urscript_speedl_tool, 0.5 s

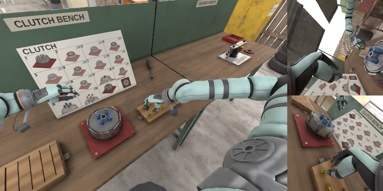R 57 477 375, -9 99 4, -90 -10 43, 18, tips 13 24 105, 20 55 105, 5 55 105. L -260 355 338, 42 70 58, -71 65 -27, 5, tips 13 -27 105, 13 -52 106, 6 -37 62. Base. Head -29 41. Camera 550, 3 71 70, 100 -5 0

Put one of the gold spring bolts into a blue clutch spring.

speedl(in_tool([-0.005, -0.008, 0.034, 0.00, 0.02, -0.07]), a=5) # right
rq_move(199) # right
set_thumb([0.000, 0.000, 0.000]) # right
set_index([0.000, 0.000, 0.000]) # right
set_middle([0.000, 0.000, 0.000]) # right
speedl(in_tool([0.000, 0.000, 0.001, 0.00, 0.00, 0.00]), a=5) # left
rq_move(239) # left
set_thumb([0.000, 0.000, 0.000]) # left
set_index([0.000, 0.000, 0.000]) # left
set_middle([0.000, 0.000, 0.000]) # left
set_base([0.000, 0.000, 0.000])
set_head([0.00, 0.00])
